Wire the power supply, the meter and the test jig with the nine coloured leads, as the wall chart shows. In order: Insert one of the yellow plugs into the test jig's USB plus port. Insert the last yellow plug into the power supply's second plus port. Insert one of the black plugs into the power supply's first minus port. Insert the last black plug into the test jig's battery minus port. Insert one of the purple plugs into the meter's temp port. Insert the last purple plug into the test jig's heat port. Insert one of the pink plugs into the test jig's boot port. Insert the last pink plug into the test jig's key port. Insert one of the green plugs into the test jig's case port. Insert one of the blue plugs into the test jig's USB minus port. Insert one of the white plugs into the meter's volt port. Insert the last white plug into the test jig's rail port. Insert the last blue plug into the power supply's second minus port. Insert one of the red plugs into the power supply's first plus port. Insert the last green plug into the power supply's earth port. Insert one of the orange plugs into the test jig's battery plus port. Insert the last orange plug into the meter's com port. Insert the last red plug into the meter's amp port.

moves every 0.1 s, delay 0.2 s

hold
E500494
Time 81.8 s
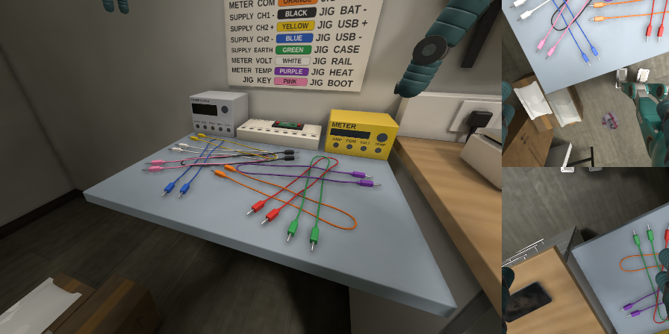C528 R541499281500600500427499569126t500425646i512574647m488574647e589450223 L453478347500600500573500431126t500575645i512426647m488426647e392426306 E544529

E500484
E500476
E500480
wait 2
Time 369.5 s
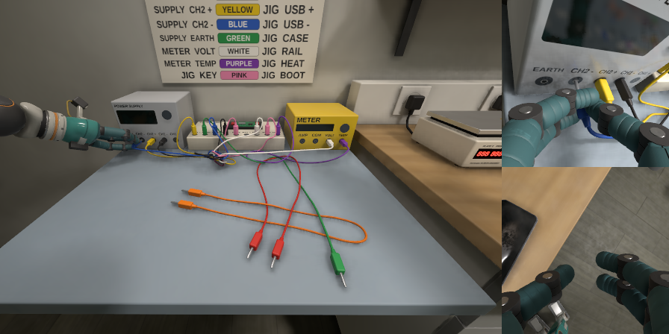C530 R628504268534594501557481420019t500481646i512518647m488517647e624454194 L418553378553550568584457467000t500508644i512504642m488489647e367492273 E524531

L499499510
L499499511t500473482
L499499511
L498498511
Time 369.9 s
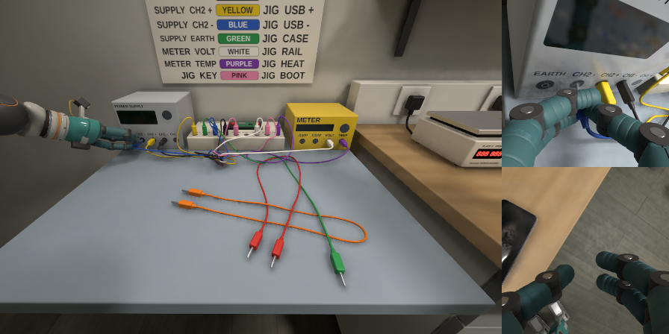C530 R628504268534594501557481420019t500481646i512518647m488517647e624454194 L418553380554551567583456467000t500506643i512505641m488488647e368493274 E524531

L498499512
L498498513
L498498514
hold
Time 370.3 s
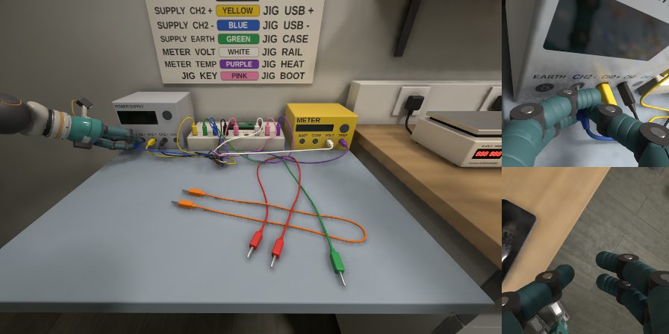C530 R628504268534594501557481420019t500481646i512518647m488517647e624454194 L419553381554551567583456466000t500507643i512505641m488488647e369494275 E524531

hold
L499498510501499500500
hold
hold
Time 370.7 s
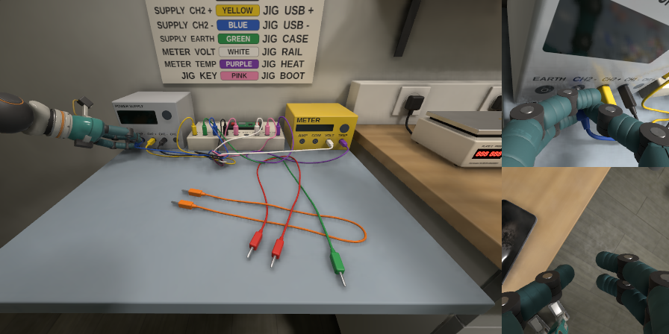C530 R628504268534594501557481420019t500481646i512518647m488517647e624454194 L419553382554551567583456467000t500507643i512505641m488488647e370494276 E524531

hold
hold
L499498507
hold
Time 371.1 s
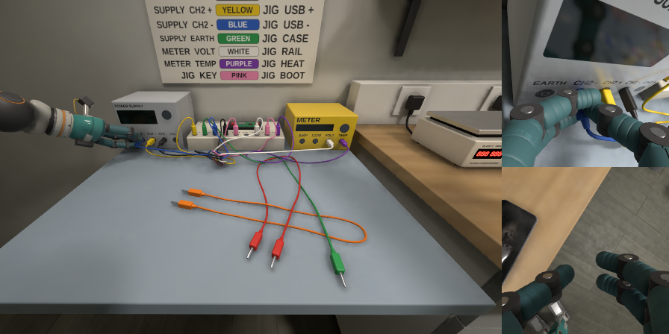C530 R628504268534594501557481420019t500481646i512518647m488517647e624454194 L419553382554551567583456467000t500507643i512505641m488488647e370494276 E524531

hold
L499498502
L499498498
L499498498
L499498498
hold
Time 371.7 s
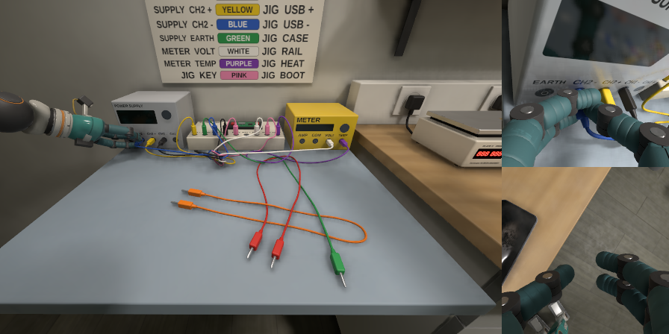C530 R628504268534594501557481420019t500481646i512518647m488517647e624454194 L419553382553551568584456467000t500506643i512505641m488488647e369493275 E524531

hold
L500500500
hold
hold
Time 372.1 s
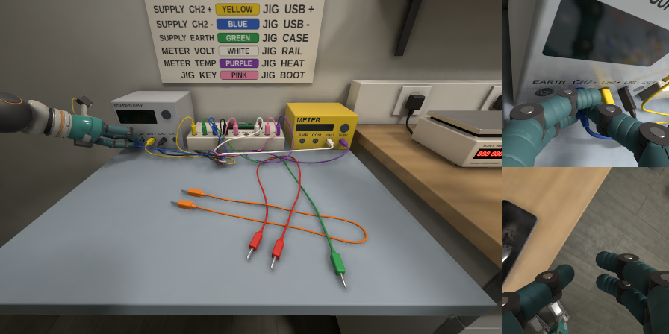C530 R628504268534594501557481420019t500481646i512518647m488517647e624454194 L419553382553551568584456467000t500506643i512505641m488487647e369493275 E524531

L499499499
L500500500
hold
hold
Lt500474482i500512492
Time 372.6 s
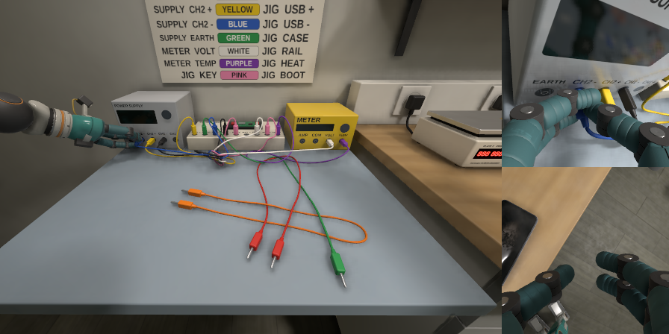C530 R628504268534594501557481420019t500481646i512518647m488517647e624454194 L419553382553551568584456467000t500506643i512505641m488487647e369494275 E524531

Lt500476484i500510493m500529485
Lt500489493i500504497m500515494
Lt500502500i500498500m500500501
Lt500504500i500496501m500498500
Lt500504500i500495501m500497500
Lt500505500i500494501m500496499
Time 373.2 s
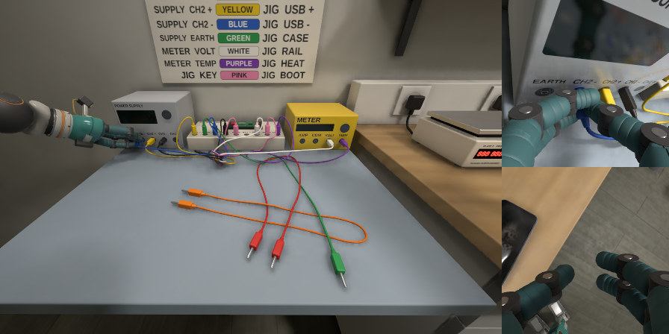C530 R628504268534594501557481420019t500481646i512518647m488517647e625454194 L419553382553551568584456467000t500508643i512504641m488487648e369494275 E524531

Lt500508501i500485503m500495499
Li500484504
Lt500505502i500487504m500499500
Li500491503m500501500
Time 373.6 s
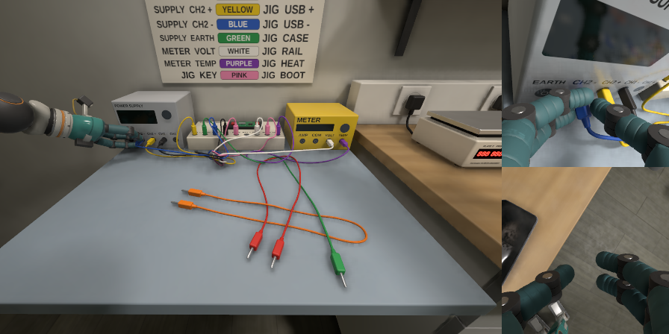C530 R628504268534594501557481420019t500481646i512518647m488517647e624454194 L419553382553551568584456467007t500514644i512497642m488483647e369494275 E524531

hold
Li500493502
Li500492503
L496494496
L490486489499499500500t500499500i500491503
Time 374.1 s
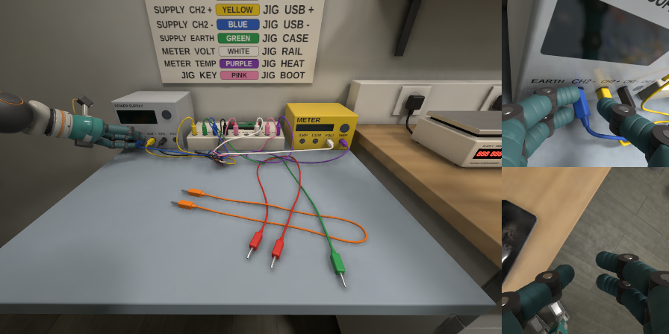C530 R628504268534594501557481420019t500481646i512518647m488517647e624454194 L419553382553551568584456467017t500519645i512487645m488482647e369494275 E524531

L495480482492496498500i500494502
L506480477481492495500i500501500
L512485478477489495500i500503499
L513492482479488496500i500504499e508448516
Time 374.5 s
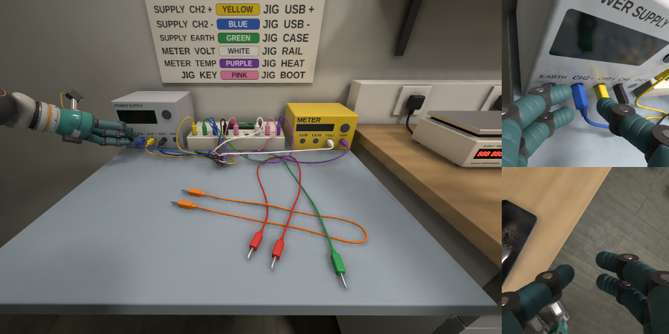C530 R628504268534594501557481420019t500481646i512518647m488517647e625454194 L416548377552553567584454471021t500519645i512479648m488482647e365485273 E524531

L515497485482489496500e510466513
L516499486483489497500e510477512
L518498486483489497500e509483510
L521502484482488498500e508489509
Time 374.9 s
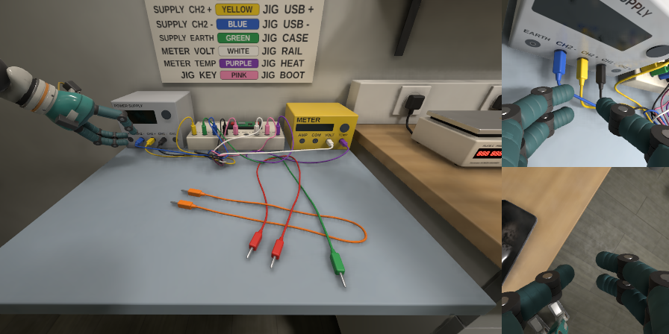C530 R628504268534594501557480420019t500481646i512518647m488517647e624454194 L422545368546569556583444500019t500518645i512482647m488482647e367462280 E524531

L523498484483487498500
L525500482482486499500
L533500477479482499500
L540499473477479500500
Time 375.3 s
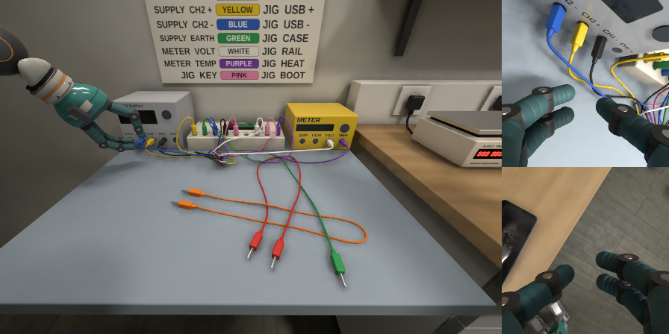C530 R628504268534594501556481420019t500481646i512518647m488517647e624454194 L430544362540580545579445528019t500518645i512483647m488482647e371457283 E524531

L543499471476477501500
L544499469476476503500
L544499468477476504500
L545499468478476505500
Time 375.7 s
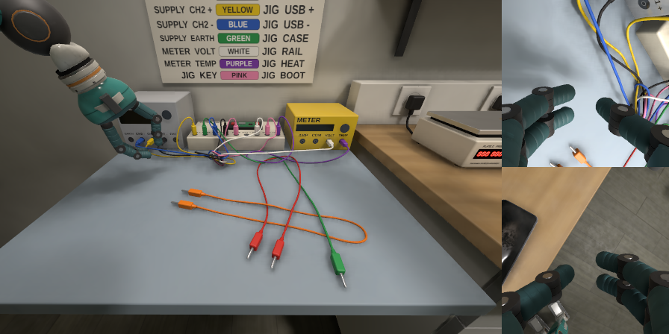C530 R628504268534594501556480420019t500481646i512518647m488517647e624454194 L446544350529592527565460564018t500518645i512483647m488482647e376459290 E524531

L545500468479475507500
L545500469480475509500e545511529
L544500469481475510500
L544500469482475512500
